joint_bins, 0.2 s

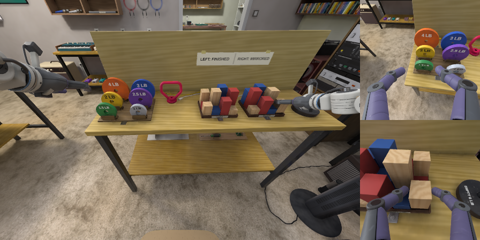R joints 109 62 -119 74 -21 -2 -166, 646 -514 78, 84 3 -55, 3 -100 0, 44, tips 0 -31 146, 0 30 146. L joints 150 49 -120 126 -74 -17 -99, 501 351 221, 79 14 -59, 18 -98 0, 60, tips 0 39 146, 0 -37 147. Torso joints 366. Base. Head 0 41. Camera 121 -1 422, 75 0 -66, 0 -100 0

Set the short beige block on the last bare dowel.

133 128 129 129 122 129 128 93 128 127 128 128 129 128 128 128 128 128 128 128 128 121 128 128 128 128 128 128 128 128 128 128 128 128
